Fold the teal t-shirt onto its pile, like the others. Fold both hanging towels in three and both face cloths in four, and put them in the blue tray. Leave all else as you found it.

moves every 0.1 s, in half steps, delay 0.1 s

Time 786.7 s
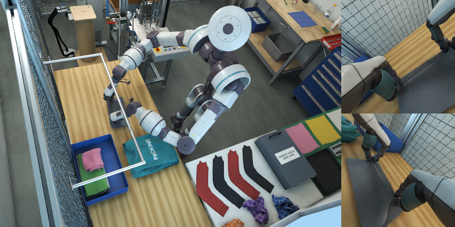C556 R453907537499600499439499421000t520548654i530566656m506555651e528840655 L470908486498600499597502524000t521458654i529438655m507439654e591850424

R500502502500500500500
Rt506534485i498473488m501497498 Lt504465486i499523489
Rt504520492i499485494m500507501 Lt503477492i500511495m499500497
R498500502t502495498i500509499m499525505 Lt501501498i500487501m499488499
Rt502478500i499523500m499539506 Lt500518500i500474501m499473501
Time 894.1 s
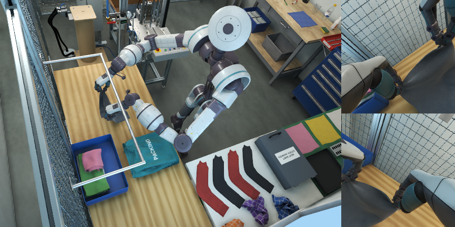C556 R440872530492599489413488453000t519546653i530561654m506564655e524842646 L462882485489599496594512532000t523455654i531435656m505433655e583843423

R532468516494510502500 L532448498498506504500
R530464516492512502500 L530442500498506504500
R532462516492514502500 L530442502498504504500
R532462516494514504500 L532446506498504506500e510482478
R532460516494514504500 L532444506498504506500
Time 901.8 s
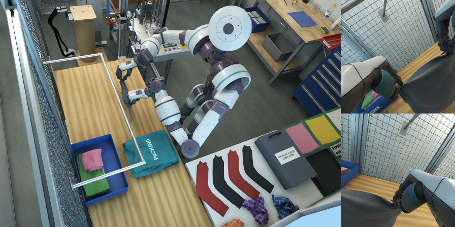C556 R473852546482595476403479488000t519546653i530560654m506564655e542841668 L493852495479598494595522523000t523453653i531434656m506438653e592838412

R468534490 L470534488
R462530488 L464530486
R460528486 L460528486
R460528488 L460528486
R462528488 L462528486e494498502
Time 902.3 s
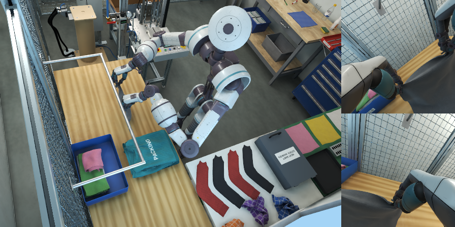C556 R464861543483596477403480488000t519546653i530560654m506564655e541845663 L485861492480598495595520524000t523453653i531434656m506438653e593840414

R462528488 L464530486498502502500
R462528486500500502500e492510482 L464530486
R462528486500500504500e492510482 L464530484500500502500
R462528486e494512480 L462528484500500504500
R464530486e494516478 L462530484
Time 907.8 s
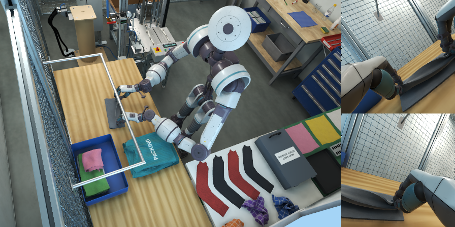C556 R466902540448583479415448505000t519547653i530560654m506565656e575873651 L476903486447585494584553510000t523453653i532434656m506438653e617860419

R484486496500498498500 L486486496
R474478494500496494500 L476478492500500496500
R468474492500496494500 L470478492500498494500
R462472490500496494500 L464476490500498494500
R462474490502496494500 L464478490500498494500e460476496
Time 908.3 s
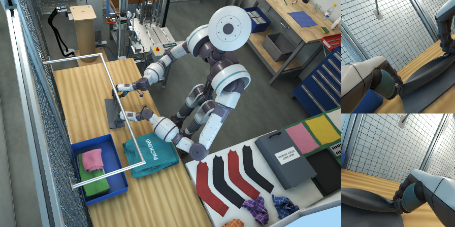C556 R462898538450584478413450504000t519547653i530560654m506565656e569872650 L472899485450586493585551511000t523453653i532434656m506438653e613858419

R460476490502494492500 L462482488502498494500
R458480489500494492500e450480495 L460482488502498492500
R456486489500496492500e452480493 L460488488500498492500
R456486487500496492500 L458488487500498492500
R454484487500496492500 L458488487502498492500
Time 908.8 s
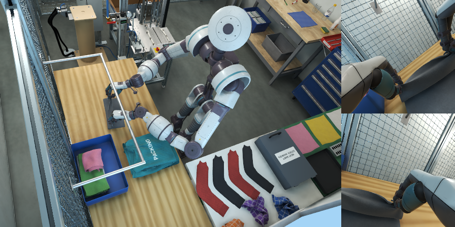C556 R451893535457587477410456500000t519547653i530560654m506565656e557868648 L462895482455589493588545513000t523453653i531434656m506438653e602853419

R454490489500494492500 L460494488502498492500
R454492487500494492500 L460494488500498492500
R454492487502496492500 L458492485500498492500
R454500487502496494500e460484482 L458498485502498494500e462480508
R456506487500496496500e466488482 L460506486502498496500
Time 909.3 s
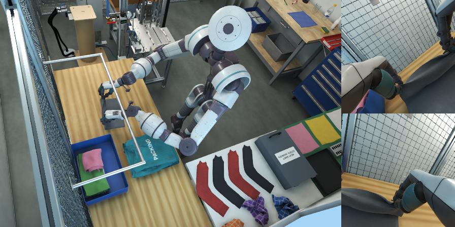C556 R439890532465590476407463496000t519547653i530560654m506565655e546864643 L451893479462592494591538515000t523453653i531434656m506438653e592848421

R456510487e472492480 L462510488500498496500
R460512488500498498500e478496478 L466512488
R474512492500500500500e490500482 L476512492500498502500
R492514498500500504500 L494516496498500504500
R518510508500502508500 L516510506498502508500
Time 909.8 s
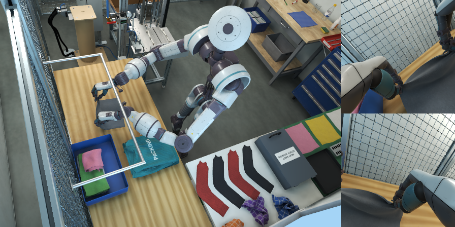C556 R429893528467591476407465494000t519547653i530560654m506565655e539862637 L442896476465593494592536517000t523453653i531434656m506438653e585846424

R538504514498504510500 L534504510498502510500
R546500515498504512500 L544502513498502512500
R546502515498504512500 L544502513498502512500
R546510513498506512500 L542510513498502512500e542524493
R544514513500508512500 L538512512498504512500
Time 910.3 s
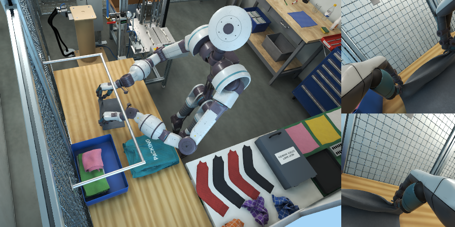C556 R437894531459588475410457497000t519547653i530560654m506565655e549866641 L449897478457590493589544514000t523453653i532434656m506438653e594852423

R544518511500508514500e552526507 L538514510498504514500
R544520509500508514500 L538514510498504514500
R544526511500508512500 L538522510498504512500
R540526510500508512500 L534520510498504512500
R528524506500506510500 L526518508500504510500
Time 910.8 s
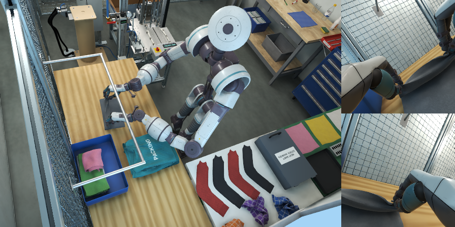C556 R448898535448582478415447503000t519547653i530560654m506565656e563873643 L459900481446584493583554511000t523452653i532434656m506438653e606859423

R518522504500506508500 L518516504500502506500
R508512502 L508510502500500504500
hold
R500500500
hold
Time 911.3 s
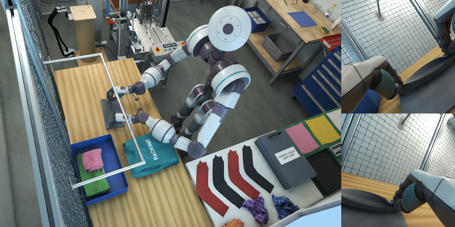C556 R453902536442579479419442507000t519547653i530560654m506565656e571877641 L463903482442581493580559510000t523452653i532434656m506438653e612863424

hold
hold
R500502500
hold
hold
hold
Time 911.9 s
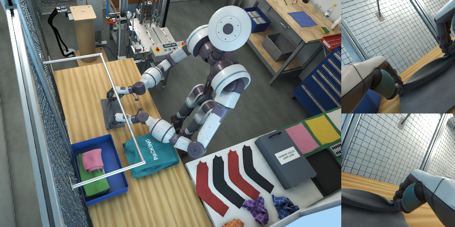C556 R453903536443579480418443507000t519547653i530560654m506565656e571877641 L463903482442581493580559510000t523452653i532434656m506438653e612863424

R508502504 L510502502
R516504506 L516504502e510498494
R514504506 L514502502
L504498500
L500502500498500500500
hold
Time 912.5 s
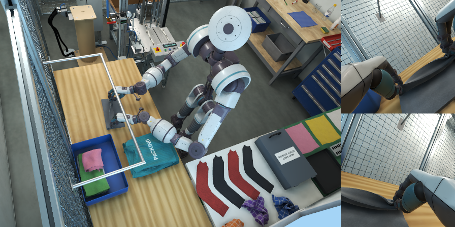C556 R455903537442579479419442507000t519547653i530560654m506565656e573877642 L465904483442581493580559510000t523452653i532434656m506438653e613862424

R498500500498500500500
hold
hold
Rt507533486 Lt503468486
Rt505520492i499492496m500497496 Lt501481492i498514494m500497499
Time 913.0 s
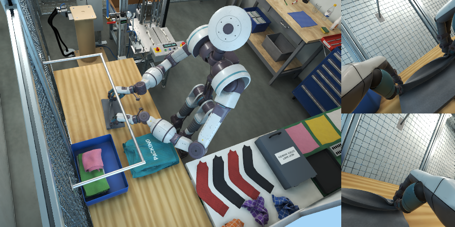C556 R455903536443579479418443507000t519547653i530560654m506565656e573877642 L465904483442581493580559509000t523452653i532434656m506438653e613863424

Rt503495499i499515501m499513500 Lt499506499i498491499m500481502
Rt503478500i499530500m499530501 Lt499524501i498478500m500475502
Rt503472501i499530500m500525500 Lt499528501i498475498m500479501
Rt501478501i500522499 Li500480499m500484501
Rt500492500i500508500 Lt500508500i500492499m500491500
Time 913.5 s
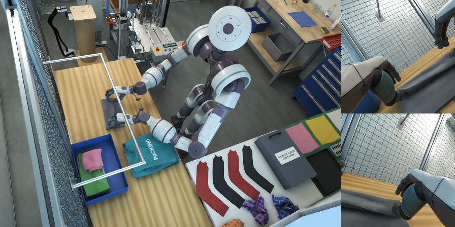C556 R455903537442579479418443507044t522526653i529590655m506591655e573877642 L465904483442581492580559509042t521474653i529411655m506414654e613863424

Lt500501500
hold
Ri500499500 Lt500499500
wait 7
R502494502 L502496500
R504490504 L504490498
R504488504e494494510 L506488498
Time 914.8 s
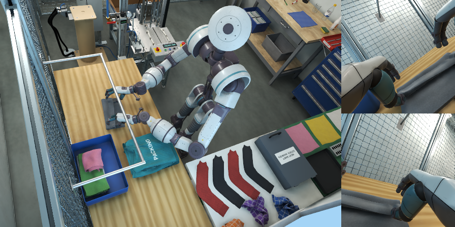C556 R455903537443579479418443507050t522522653i530593655m506593655e573877642 L465904483442581493580559509051t521478653i530407655m506406654e613862424

R504488504 L506488500
R504488504 L506490500
R504488504 L504486500
R504488504 L504488500
R504488502 L504488500
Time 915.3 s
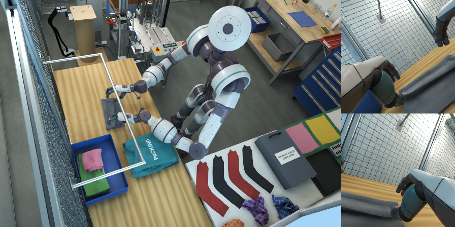C556 R456900538442579479418443507050t522522653i530593655m506593655e572876645 L466900482441581492580559509051t521478653i530407655m506406654e614862422

R502488504 L506488500
R502490504 L506490500
hold
L500498498
hold
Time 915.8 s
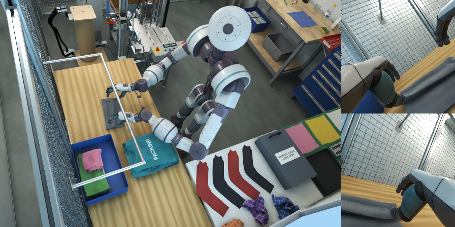C556 R457897539443579479418443507050t522522653i530593655m506593655e572875646 L468898483442581493580559509051t521478653i530407655m506406654e615861421

R500498500
Rt500501500i500498500m500498500 Lt500498500i500502500m500501500
R498500500502498496500t500505500i500495500m500494500 L498500500500500496500t500495500i500505500m500505500
R494500496504496492500t500508500i500492500m500491500 L494500500502500492500t500491500i500508500m500508500
R490498494506492488500t500511500i500490500m500489500 L488498500502502488500t500489500i500510500m500510500e470476488
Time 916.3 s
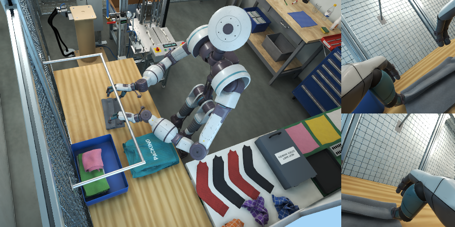C556 R457897539443580479418443506047t522523653i530591655m506591655e572875646 L468898482442581493581558509047t521476653i530409655m506408654e614861421

R490500492508490484500t500510500i500489500m500489500 L486500502502502484500t500489500i500511500m500511500e464470486
R486498494508490484500t500510500i500495500m500494500 L484498500502500482500t500490500i500511500m500511500
R488500494508488482500t500503500i500495500m500495500 L486500502502500480500t501494499i500504499m500502500
R488500494508488482500t500502500i500496500 L486500500502500480500t500501500i500501500m500501500
R488498492508488482500t500499500i500499500m500499500 L486496500502500482500t499500500i500501500m500502500
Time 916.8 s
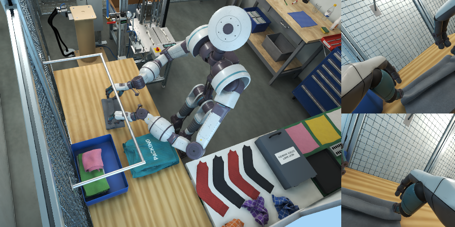C556 R455898537456588481411454496021t522537653i529579655m506578655e561870648 L465898483454589495588546510017t522461653i530424654m506423654e606854418

R488500492508490482500t500506499i500497499m500497499 L486498500502502482500t500498500i500501500m500502500
R488500494508490482500t500501500i500499500m500500499 L486500500502502482500t501484496i500510497m500505498
R488500494508488482500 L486498500504500482500t500498500i500501500m500502500
R488502492508488482500t500505499i500496499m500499499e452468499 L488500500504500480500t500496499i500502500m500502500
R488502492510490482500t499500500i501500500m500500501 L488502498502500480500t501491497i500506498m500504499
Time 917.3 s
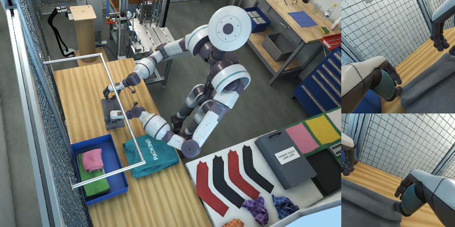C556 R452898535472595484406470484016t522539653i529576655m506575654e550863649 L462898483469595497595531510005t522453651i530429653m506426653e597848417

R488504492510492482500t500501500i500499500m500500501 L486502500502500480500t500504501i500498501m500500501
R488510490510492482500t500505499i500497499m500499500 L486510500502500480500m500499501
R486514490510492482500t500499501i500501501m500501500 L486510500502500480500t499509503e462476506
R486516490510494482500i500502501m500501500 L486512498502500480500
R486520490510494482500i500503501 L486516498502500480500
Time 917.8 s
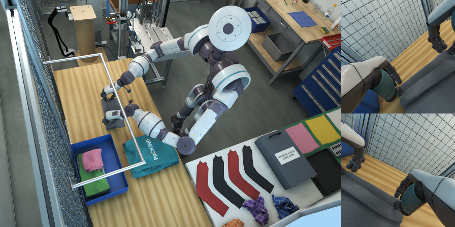C556 R450900533488599492404487474010t522543652i530573654m506575654e539858645 L459900483487599499599513510012t521458653i530426655m506426655e587842419

R488522490510494484500t500499500 L488520498500500482500
R490520492510494486500 L488518500500500484500
R492516494508496488500 L492514500502500486500
R494512496504496490500 L496510498502500490500
R498508498502498496500 L498506500
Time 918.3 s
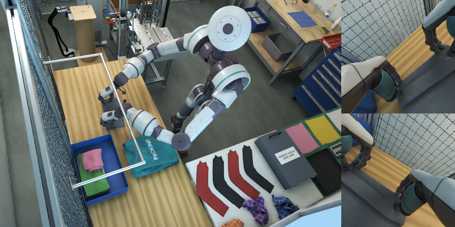C556 R447906531503600501405503469015t521540653i530576655m506576655e532856637 L457905483503600501599497510013t521459653i530425655m506426655e579839423

hold
hold
R500498500500500500500
R498500500
R498508500 L500506500
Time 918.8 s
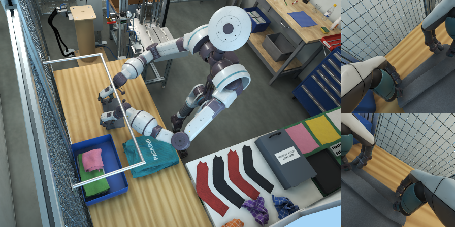C556 R447907531504600502405505468015t521540653i530576655m506576655e531856636 L457906483505600501599495510013t521459653i530425655m506426655e578839424

R500514500 L500514500
R502516500 L500518500
R500514500 L500516500
R500514500 L500516500
R500516500 L502516500m500499500
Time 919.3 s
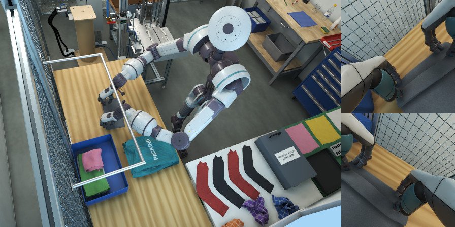C556 R447910531504600502405505468015t521540653i530576655m506576655e532856636 L456909483505600501599495510013t521459653i530425655m506426655e578840424

R500514500 L502508500
hold
R500502500 L500506498
hold
L500504498
R498504500t500499501 Lm500498501
